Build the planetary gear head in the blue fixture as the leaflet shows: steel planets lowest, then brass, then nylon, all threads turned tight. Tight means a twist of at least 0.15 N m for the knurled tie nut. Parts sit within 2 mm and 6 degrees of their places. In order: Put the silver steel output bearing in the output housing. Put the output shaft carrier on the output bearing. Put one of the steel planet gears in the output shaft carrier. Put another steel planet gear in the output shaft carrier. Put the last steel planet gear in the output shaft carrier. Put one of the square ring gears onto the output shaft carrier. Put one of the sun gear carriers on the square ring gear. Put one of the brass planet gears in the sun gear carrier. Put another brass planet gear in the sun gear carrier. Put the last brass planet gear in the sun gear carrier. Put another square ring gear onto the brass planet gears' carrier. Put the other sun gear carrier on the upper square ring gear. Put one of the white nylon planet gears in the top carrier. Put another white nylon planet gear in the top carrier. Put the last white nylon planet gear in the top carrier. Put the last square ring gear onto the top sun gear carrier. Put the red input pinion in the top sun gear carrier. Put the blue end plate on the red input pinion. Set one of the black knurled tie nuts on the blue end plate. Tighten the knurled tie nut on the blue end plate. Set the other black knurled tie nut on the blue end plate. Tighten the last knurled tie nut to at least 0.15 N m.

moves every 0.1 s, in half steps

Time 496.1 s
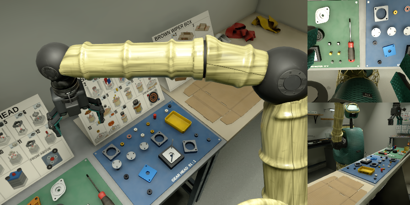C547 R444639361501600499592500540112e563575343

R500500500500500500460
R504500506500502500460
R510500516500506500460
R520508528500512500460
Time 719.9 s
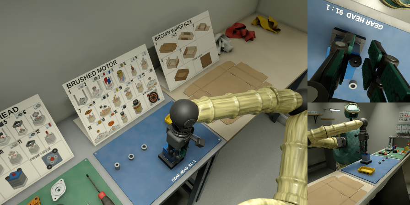C547 R522690366500600500434500425024e636655397

R504508506500450500500e502522504
R502506502500476500500
R500502500
hold
hold
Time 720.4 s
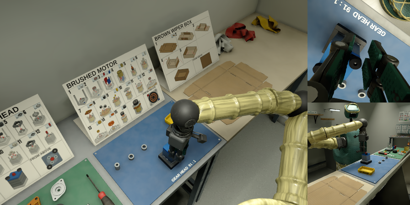C547 R522691367500600500447500415024e636658397

R500500500500500500489
hold
hold
hold
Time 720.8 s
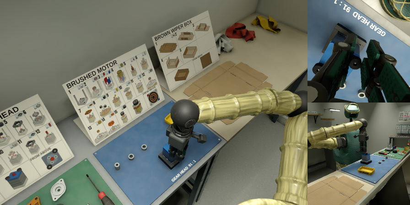C547 R522691367500600500447500415019e636658397

R498500496500518500500
R494500492500558500500e494480496
R488500488500590500500e492470496
R486500490500604500500e490464494
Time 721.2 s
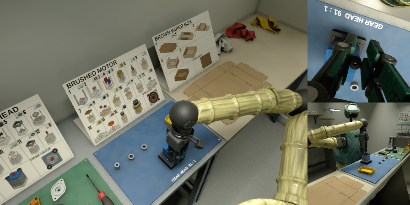C547 R521691365500600500420500440019e636655397

R484500492498606500500e490464494
R484500496498606502500e492466492
R484500498500606502500e492466492
R484500502500606502500e492466490
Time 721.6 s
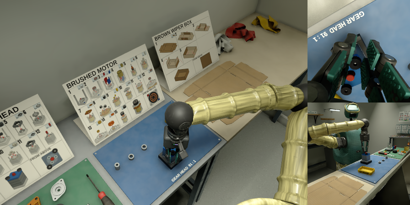C547 R518691365500600500401500515019e633647395

R484500506498606500500e494466490
R486500508498608500500e494466490
R488500510500608500500e498466488
R492500508502588500500e500472490
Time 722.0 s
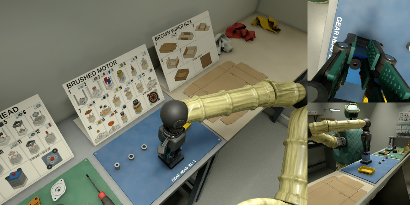C547 R515691366500600500440500580019e632639393

R496500506500560500510
R498500502500530500503
R500498500500510500505
R500494500
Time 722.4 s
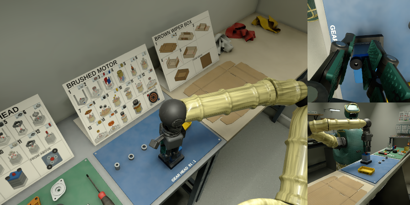C547 R514691367500600500465500594024e632637392

R500492500
R502492496500474500500
R504494490500436500500e502518508
R508498488500410500500e502532514
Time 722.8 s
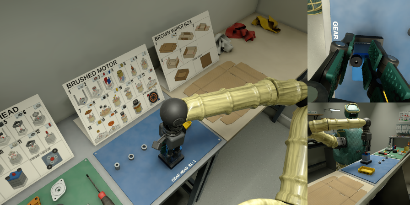C547 R515690366500600500445500584024e632638392

R510502490500402500500e504536514
R512500492500398500500e506536512
R514500492502396500500e506536510
R516500496502396498500e508536510
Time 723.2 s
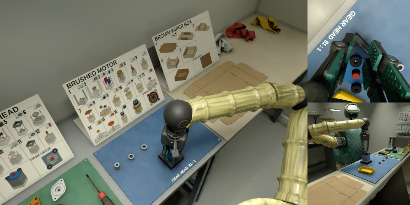C547 R517690365499600500403499524024e633646395

R516500500500398498500e508534508
R514500502500396498500e508534508
R514502506500398500500e508534506
R510506506500418500500e508532506
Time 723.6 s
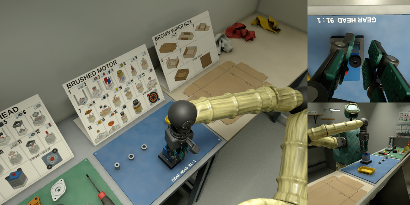C547 R521690365500600500413500451024e635653396

R506510504500446500500e504522504
R502508502500472498500e500512504
hold
hold
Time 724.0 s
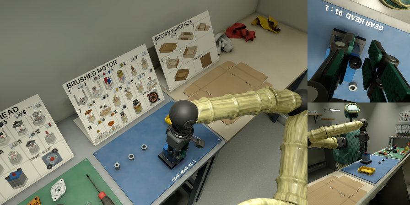C547 R522691366500600500429500430024e636656397

R500500498500500500489
hold
hold
hold
R498500500500502500500
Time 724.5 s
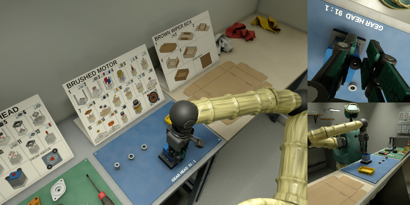C547 R522691366500600500428500430019e636656397

R494500496500532500500
R490500492500572500500e494476496
R486500492500596500500e492470494
R484500494500604502500e492466492
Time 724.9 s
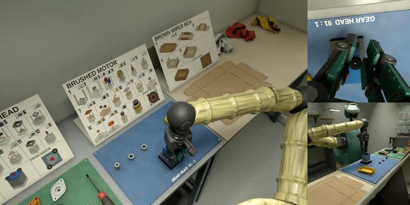C547 R519691365500600500403500477019e635652396

R484500498500606502500e492466492
R484500500500606502500e492466492
R484500504500606500500e492466492
R486500506500606500500e494466490
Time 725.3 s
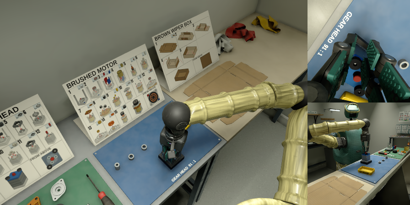C547 R516691365500600500415500552019e632644395

R488500510500608502500e498468488
R490500512500610502500e500466486
R494500512500606502500e502468486
R498500510500580500500e502478490
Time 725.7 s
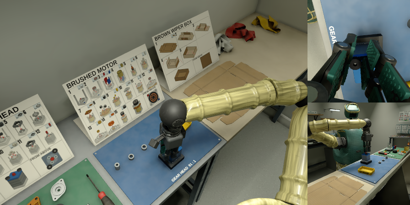C547 R514691368500600501475499597019e632637392

R500500506498550500510
R500500502498524500503
R502498500500508500505
R500492498
